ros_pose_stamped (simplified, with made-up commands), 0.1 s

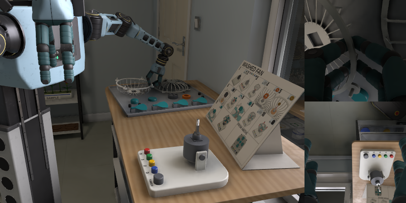R 342 -289 371, 0 0 -100, -57 82 0, 112, tips 19 -66 131, 19 66 131, -19 66 131, -19 -66 131. L 168 685 46, -34 -14 -93, 85 38 -37, 0, tips 20 1 129, 19 -7 130, -19 -4 129, -19 4 129. Base. Camera 673 -687 483, -32 88 -34, 94 34 1
right_pose: {position: {x: 0.3424, y: -0.2894, z: 0.3709}, orientation: {x: 0.299, y: -0.954, z: -0.001, w: 0.001}}
right_gripper: {position: 0.1117}
right_thumb: {thumb_x: 0.0186, thumb_y: -0.0659, thumb_z: 0.1311}
right_index: {index_x: 0.0186, index_y: 0.0657, index_z: 0.1312}
right_middle: {middle_x: -0.0186, middle_y: 0.0657, middle_z: 0.1312}
right_ring: {ring_x: -0.0186, ring_y: -0.0657, ring_z: 0.1312}
left_pose: {position: {x: 0.1685, y: 0.6853, z: 0.0461}, orientation: {x: -0.533, y: -0.825, z: 0.155, w: 0.105}}
left_gripper: {position: 0.0000}
left_thumb: {thumb_x: 0.0201, thumb_y: 0.0009, thumb_z: 0.1292}
left_index: {index_x: 0.0186, index_y: -0.0073, index_z: 0.1304}
left_middle: {middle_x: -0.0186, middle_y: -0.0042, middle_z: 0.1293}
left_ring: {ring_x: -0.0186, ring_y: 0.0042, ring_z: 0.1290}
base: {forward: 0.0000, left: 0.0000, turn_left: 0.000}

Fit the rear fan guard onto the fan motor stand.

right_pose: {position: {x: 0.3424, y: -0.2897, z: 0.3708}, orientation: {x: 0.299, y: -0.954, z: -0.001, w: 0.001}}
left_pose: {position: {x: 0.1680, y: 0.6852, z: 0.0478}, orientation: {x: -0.533, y: -0.825, z: 0.157, w: 0.106}}
left_thumb: {thumb_x: 0.0181, thumb_y: -0.0137, thumb_z: 0.1207}
left_index: {index_x: 0.0186, index_y: 0.0176, index_z: 0.1148}
left_middle: {middle_x: -0.0186, middle_y: 0.0177, middle_z: 0.1150}
left_ring: {ring_x: -0.0186, ring_y: -0.0174, ring_z: 0.1154}
